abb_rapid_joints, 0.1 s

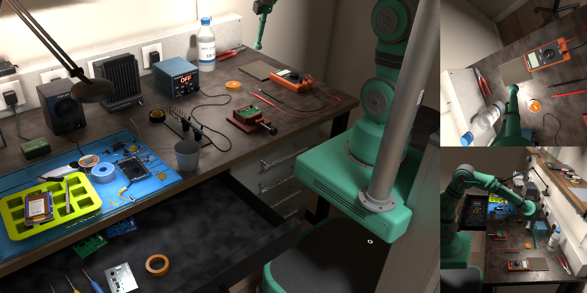R joints 4 8 15 97 -23 48 -88, 648 -73 212, 32 -14 -94, -92 17 -34, 40. Torso joints 401. Camera -424 922 805, 65 -50 -58, -61 -79 0
MoveAbsJ [3.6,7.8,14.8,97.3,-22.8,48.0,-88.1], vmax, fine, tool0;
g_MoveTo 40.0;
Set_torso [401.4];

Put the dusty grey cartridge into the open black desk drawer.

MoveAbsJ [9.1,15.9,13.9,91.1,-16.2,53.1,-100.6], vmax, fine, tool0;
